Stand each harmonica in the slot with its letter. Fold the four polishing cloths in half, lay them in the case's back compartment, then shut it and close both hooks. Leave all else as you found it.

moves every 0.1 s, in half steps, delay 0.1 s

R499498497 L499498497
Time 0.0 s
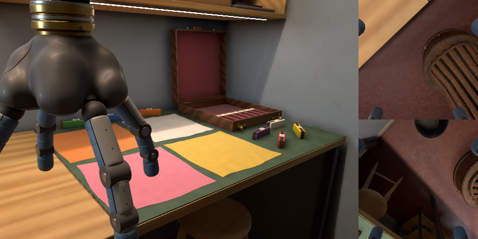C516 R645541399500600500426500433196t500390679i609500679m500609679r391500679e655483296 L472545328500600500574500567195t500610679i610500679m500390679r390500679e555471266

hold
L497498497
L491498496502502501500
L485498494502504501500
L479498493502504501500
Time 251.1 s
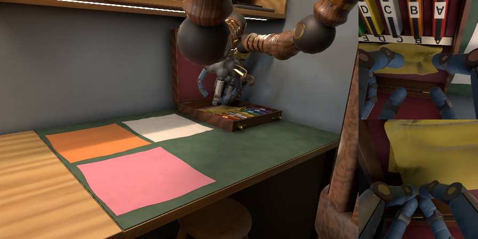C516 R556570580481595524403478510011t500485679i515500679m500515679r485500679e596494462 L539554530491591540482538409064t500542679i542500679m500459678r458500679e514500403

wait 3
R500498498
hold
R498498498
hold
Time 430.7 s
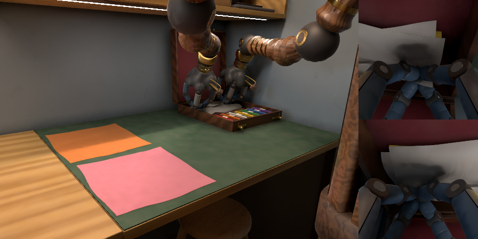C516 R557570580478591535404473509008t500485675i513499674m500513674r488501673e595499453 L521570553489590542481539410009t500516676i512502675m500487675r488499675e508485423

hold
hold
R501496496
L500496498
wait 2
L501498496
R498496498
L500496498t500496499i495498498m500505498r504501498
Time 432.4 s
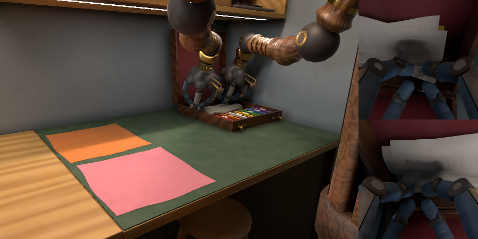C516 R557567581477591536404473508023t500479678i521500678m500521678r479500678e595500453 L522568554488589543481541411026t500522679i523500679m500477679r478500679e507485422

R498478502505502505500 L496480499506500503500
R498480500507500505500 L498480500507500505500
R501480496509500505500 L501480496509500507500
R506478489509500507500 L505478491509500507500
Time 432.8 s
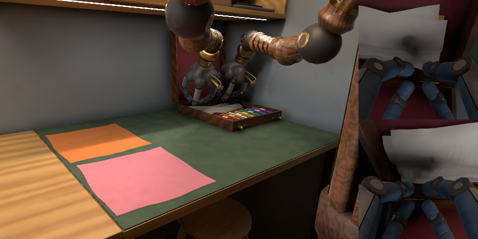C516 R556563582474588539405469507025t500478678i522500678m500522678r478500679e596501451 L521564554486587547480544412026t500522679i522500678m500477679r478500679e507487420

R511476483511500508500 L511476481511500508500
R516478476511500508500 L516476474511500508500
R518478472511500510500 L519478471511500508500e497524469
R521478469511500508500 L519480469511500508500e499522469
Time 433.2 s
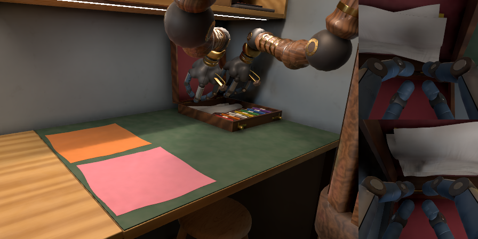C516 R558558579470584546407464505025t500478678i522500678m500522678r478500679e600505444 L523559551481583553477549416026t500522679i522500678m500477679r478500679e507493414

R524478465509500505500 L522482463507500507500e503522468
R524480463505498505500 L522480461505498505500
R524482461 L522480461
R522482463 L522482465
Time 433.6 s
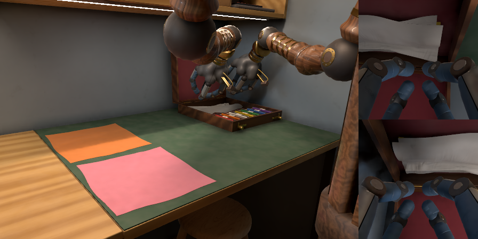C516 R563554572465579551409459502025t500478678i522500678m500522678r478500679e607510434 L528554544477578558475553419026t500522679i522500678m500477679r478500679e507498405

R517484468 L519484469
R512488476 L514488476
R508494485 L506492485
R503496492
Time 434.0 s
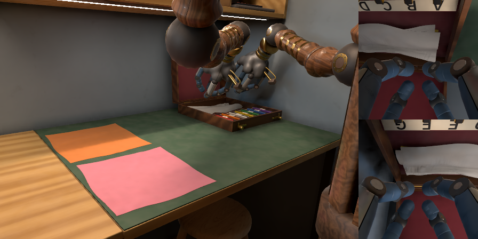C516 R568551565465579551409458502025t500478678i522500678m500522678r478500679e611512428 L532551538476578558475553419026t500522679i522500678m500477679r478500679e508501400

L501498496
hold
hold
hold
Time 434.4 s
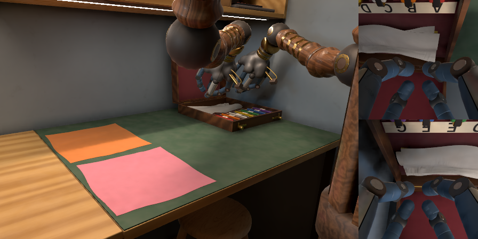C516 R568550564465579551409458502025t500478678i522500678m500522678r478500679e611512427 L532551537476578558475553419026t500522679i522500678m500477679r478500679e508502400

R501496496 L501498494
R501496492 L501498492
R504496486 L502496486
R507496479498500500500t500499500i501500500m500501500r499500500 L503494478498500500500t500501500i501500500r499500500
R511494469496500499500 L507494467496500497500
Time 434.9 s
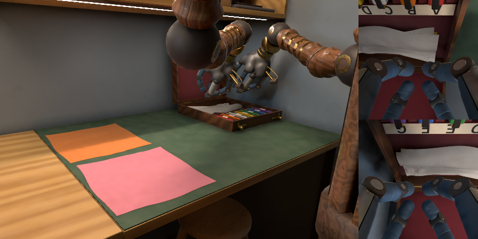C516 R569550563465579551409458502025t500478678i522500678m500522678r478500679e612513426 L533551535476578558475553419026t500522679i522500678m500477679r478500679e508502399

R512492459496500497500t500498500i502500500m500502500r498500500 L509494455496500497500t500502500i502500500m500499500r498500500
R514492446494498497500 L509492443494500497500t500501500
R514492435492498497500t500498500i502500500m500502500r498500500 L508490434494498497500t500502500i502500500m500498500r498500500
R509492431490498497500 L505492426492498497500t500501500
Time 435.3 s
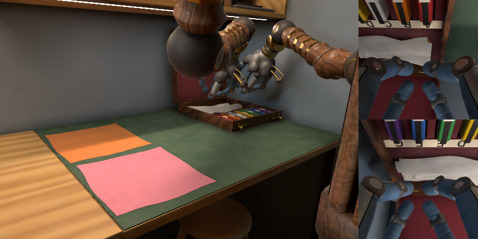C516 R572549555466581548408460503028t500476678i523500678m500524678r476500679e615514420 L535549526478580555476550417028t500524679i524500678m500477679r476500679e509506392

R501492425488498496500t500498500i503500500m500502500r498500500 L500494421489498494500t500502500i502500500m500497500r498500500
R492494420487498494500 L488494417487498492500
R483496414485496494500t500498500i503500500m500503500r498500500 L481496414487500492500t500502500i503500500m500497500r498500500
R475498413483496493500r498500500 L477498413485500492500r498500500
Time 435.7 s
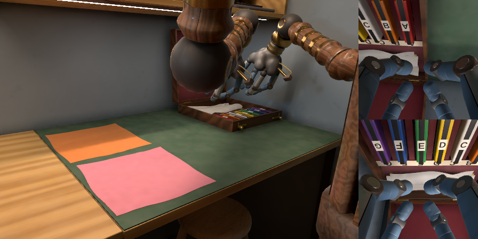C516 R573548538468585541407463505032t500474678i526500678m500526678r474500679e620516412 L535548509481585549479545414032t500526679i526500678m500474678r474500679e511511379

R471498413483498491500t500497500i502500500m500503500r497500500 L471498413485498492500t500502500i503500500m500498500r497500500
R469500412483498491500 L467500412485498492500t500502500
R465500412483498491500t500497500i503500500m500502500r497500500 L465502412485498492500t500503500i502500500m500497500r497500500
R459502413483498491500 L461502413485498492500
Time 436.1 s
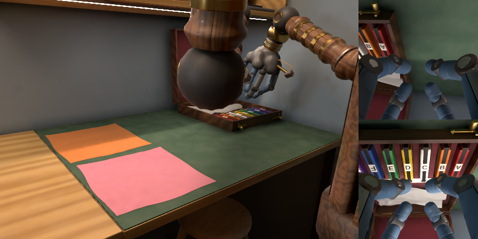C516 R567548519473591530405469507038t500471678i528500678m500529678r472500679e624516406 L529548490488591540482538409037t500528679i528500678m500472678r472500679e515514364

R453504414485498492500t500498500i503500500m500503500r497500500 L455504414485500492500t500503500i503500500m500497500r497500500
R448506415487500492500r498500500 L450508417487500492500
R446510417487500494500t500497500i503500500m500503500r497500500 L448510419489498494500t500503500i503500500m500497500r497500500
R442510418489498494500 L443510420489498494500
